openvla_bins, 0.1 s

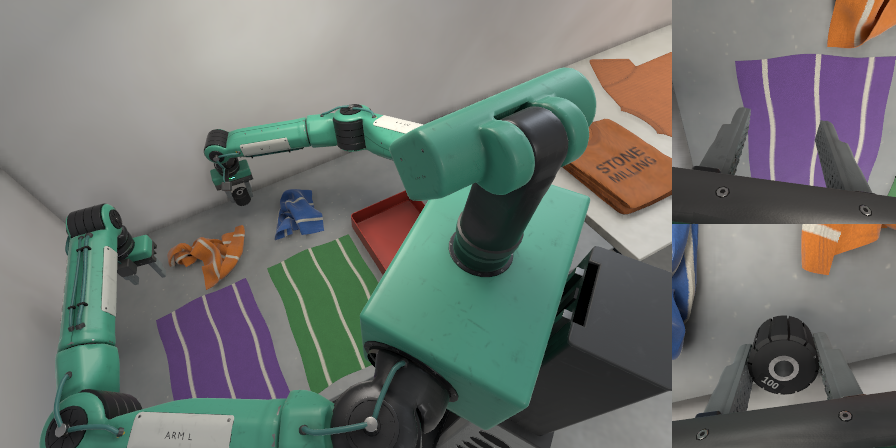R -301 -90 1167, 8 58 81, -93 33 -14, 49. L -450 123 881, 9 59 81, 96 -26 9, 55. Base. Camera 957, -9 -59 -80

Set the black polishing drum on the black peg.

141 124 125 127 130 130 77 128 128 128 128 128 128 128 128 128 128
